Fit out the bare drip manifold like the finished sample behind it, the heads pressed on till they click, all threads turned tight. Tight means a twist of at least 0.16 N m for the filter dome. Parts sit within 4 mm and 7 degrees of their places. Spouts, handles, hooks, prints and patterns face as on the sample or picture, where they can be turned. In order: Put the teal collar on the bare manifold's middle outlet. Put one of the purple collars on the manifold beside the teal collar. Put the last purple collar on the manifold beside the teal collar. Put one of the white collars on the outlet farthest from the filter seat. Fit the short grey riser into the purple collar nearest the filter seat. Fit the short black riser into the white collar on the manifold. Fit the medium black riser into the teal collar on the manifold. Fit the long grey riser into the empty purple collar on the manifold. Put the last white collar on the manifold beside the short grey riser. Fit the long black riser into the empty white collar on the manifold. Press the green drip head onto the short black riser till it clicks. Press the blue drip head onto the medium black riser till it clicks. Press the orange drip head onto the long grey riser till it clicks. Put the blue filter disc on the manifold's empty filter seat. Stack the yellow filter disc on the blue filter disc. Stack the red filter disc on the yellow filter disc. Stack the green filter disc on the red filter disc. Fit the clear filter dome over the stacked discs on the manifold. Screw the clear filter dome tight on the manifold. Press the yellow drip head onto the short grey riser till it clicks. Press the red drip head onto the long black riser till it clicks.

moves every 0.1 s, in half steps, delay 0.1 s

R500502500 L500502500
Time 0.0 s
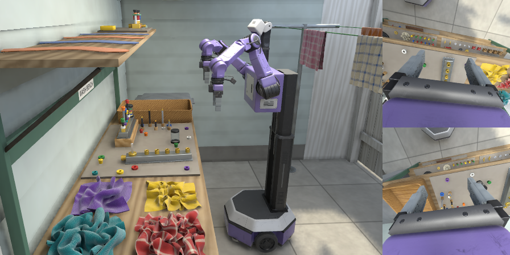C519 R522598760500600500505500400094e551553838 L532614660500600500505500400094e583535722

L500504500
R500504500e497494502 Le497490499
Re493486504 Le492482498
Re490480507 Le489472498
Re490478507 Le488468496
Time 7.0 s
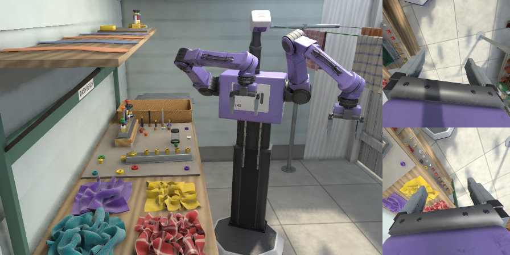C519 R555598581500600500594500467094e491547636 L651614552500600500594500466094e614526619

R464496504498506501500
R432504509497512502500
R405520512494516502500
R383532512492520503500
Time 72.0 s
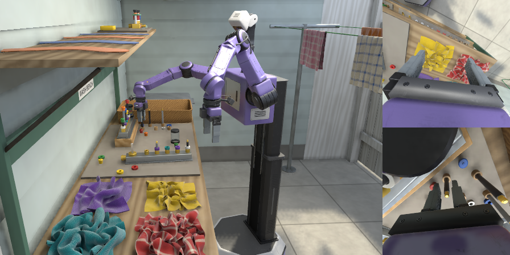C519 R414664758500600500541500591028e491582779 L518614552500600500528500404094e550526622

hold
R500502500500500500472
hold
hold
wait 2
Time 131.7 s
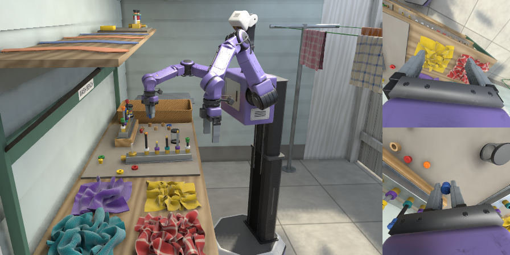C519 R438643711500600500590500456022e490578776 L518614552500600500528500404094e550526622

R548488380499464498500
R546488381500464500500
R548490380500464500500
R549490382498462501500
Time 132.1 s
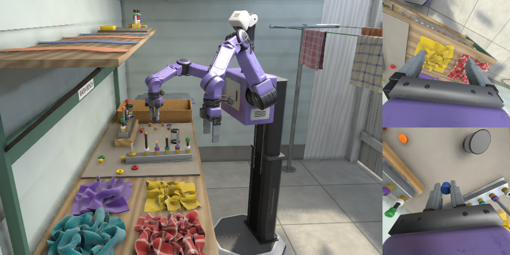C519 R447641688500600501598500478022e484575762 L518614552500600500528500404094e550526622

R549490382497462499500
R549492382497464499500
R548494380499464498500
R546496381500464500500
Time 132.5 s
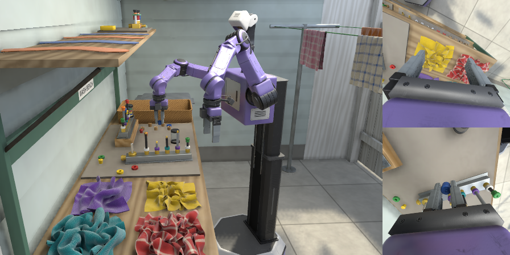C519 R456639666500600500600500502022e480574746 L518614552500600500528500404094e550526622

R544498385498464501500
R543502395498468501500
R533508419498474501500
R521512445498484501500
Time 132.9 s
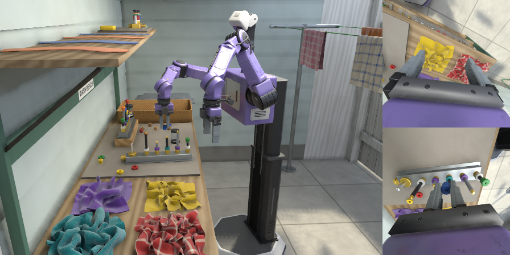C519 R464639646500600501597500523022e480574728 L518614552500600500528500404094e550526622

R510510472498492501500
R503506491
hold
hold
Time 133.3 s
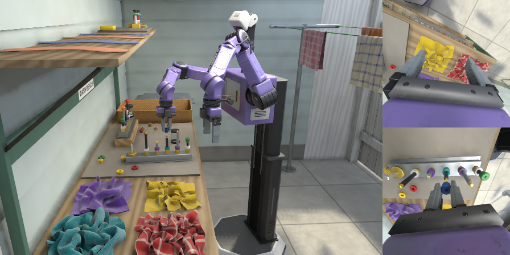C519 R465640643500600500596500526022e480574725 L518614552500600500528500404094e550526622

hold
R499518503
R498532504
R498538504
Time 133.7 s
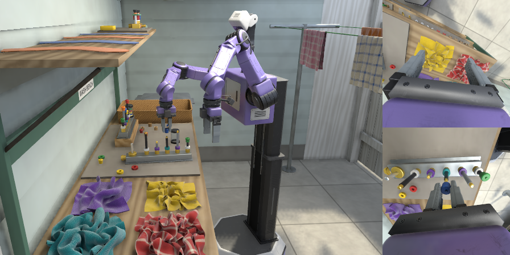C519 R465642643500600500596500526022e480576725 L518614552500600500528500404094e550526622

R499532503
R500528500
R503528501
R500530500
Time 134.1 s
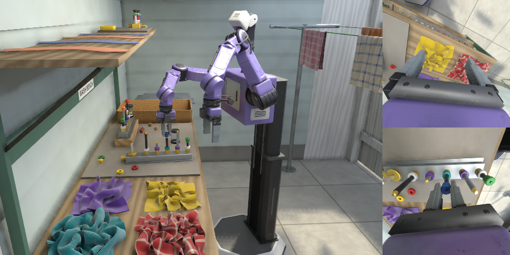C519 R465647643500600500596500526022e479578725 L518614552500600500528500404094e550526622

R500532500
R498530501
R498524501
hold
hold
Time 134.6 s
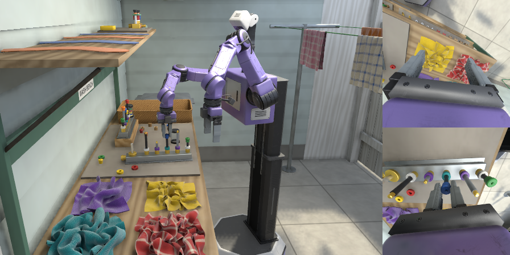C519 R466648643499600500596501526022e479579725 L519614552500600500528500404094e550526622

R498514501
R498504501
hold
R498502501501500497511
hold
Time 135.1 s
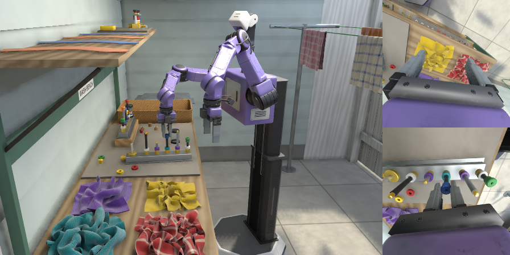C519 R465648643500600500596500526022e479579725 L518614552500600500528500404094e550526622

hold
R500502500
R500500500
R500486500
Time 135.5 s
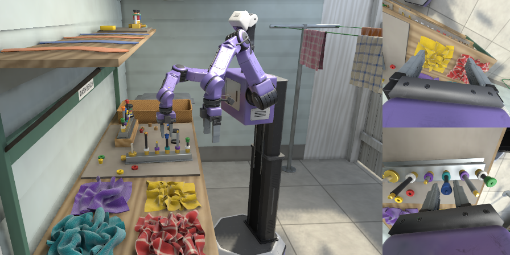C519 R465648643501600500596499526033e479579725 L518614552500600500528500404094e550526622

R498468504
R489456527
R476456554
R461476583
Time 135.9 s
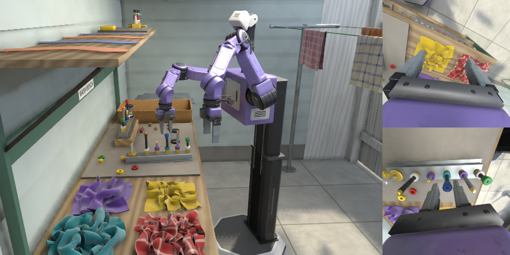C519 R463641647500600500596500526033e479575729 L518614552500600500528500404094e550526622

R453498603500500500507
R449518612
R449526612
R450530610
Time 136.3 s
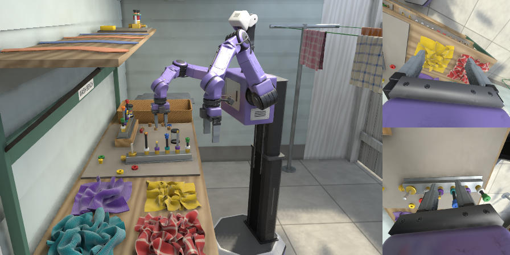C519 R454642667500600499596500526040e480575746 L518614552500600500528500404094e550526622

R450534610
R450536610
R452538608
R451538607
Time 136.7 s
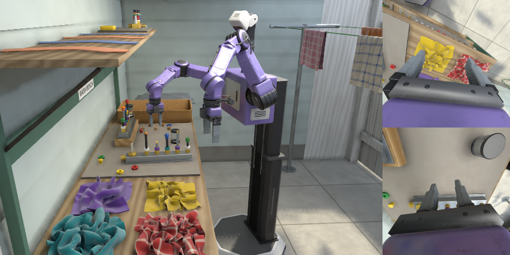C519 R445648687501600500596500527040e482578761 L518614552500600500528500404094e550526622

R451540607
R451544607
R452546606
R452548606
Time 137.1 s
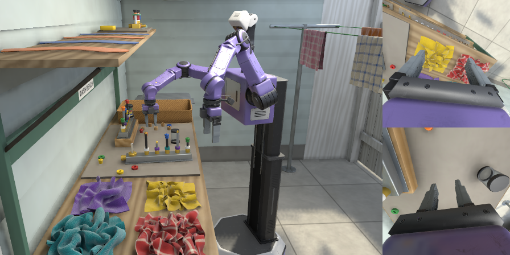C519 R435656707501600500596500526040e486581771 L518614552500600500528500404094e550526622

R453548603
R456550596
R460550588
R470544567
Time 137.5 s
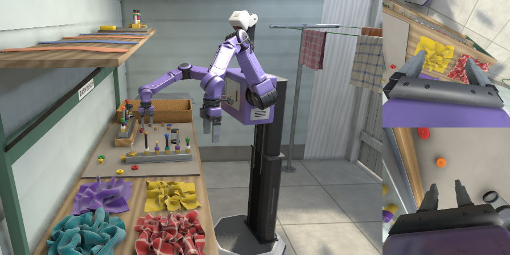C519 R427665726501600500596499526040e489585776 L518614552500600500528500404094e550526622

R481534544
R492522520
hold
hold
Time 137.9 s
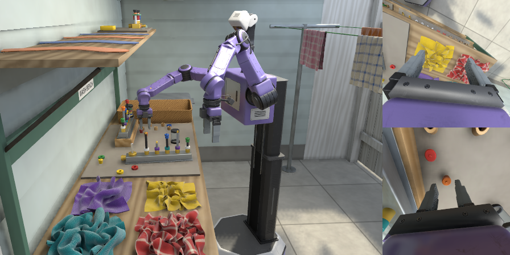C519 R424670731501600500596499526040e489587776 L518614552500600500528500404094e550526622

hold
R500512500
R500524500501500502500
R501538502
R500542500
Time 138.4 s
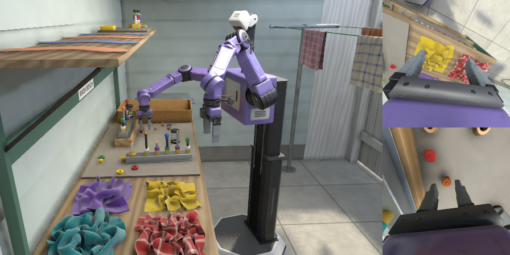C519 R424672731500600500596500526040e489588776 L518614552500600500528500404094e550526622

R503540501e497522495
R502532499
R500520500
hold
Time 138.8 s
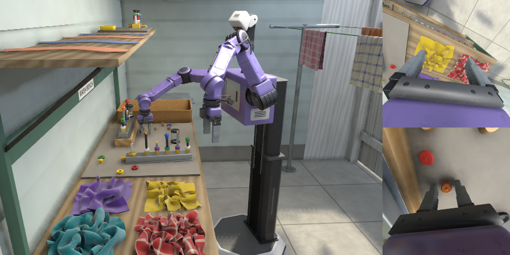C519 R424679731500600500596500526040e488592775 L518614552500600500528500404094e551526622

hold
hold
R502502499500500500460
R501502502
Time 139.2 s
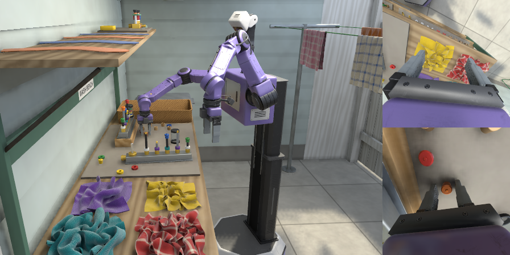C519 R424679731500600500596500526023e488592775 L518614552500600500528500404094e550526622

hold
hold
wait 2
R502484496
R508466487500498500500
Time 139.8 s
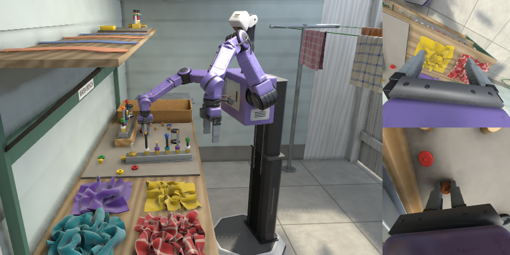C519 R424679731500600500596500526022e488591775 L518614552500600500528500404094e550526622

R522446464500496500500
R539438439500492500500
R550434417500490500500
R558436407500490500500
